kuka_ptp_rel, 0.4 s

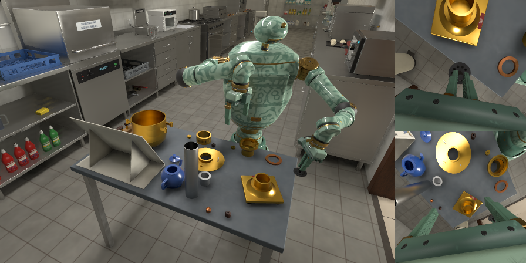R joints 105 33 -74 95 148 -139 -111, 513 -158 329, 0 -1 -100, -74 67 -1, 110. L joints 71 30 -60 83 107 -108 -7, 568 143 123, 1 -25 -97, -100 -7 1, 13. Torso joints 259. Base. Camera 1390 -265 788, -85 -6 -52, -7 100 0

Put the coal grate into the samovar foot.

L: PTP_REL {A1 6.76, A2 -15.31, A3 -2.94, A4 -13.12, A5 -1.06, A6 -0.65, A7 3.27}
L: GRIP(0.0)
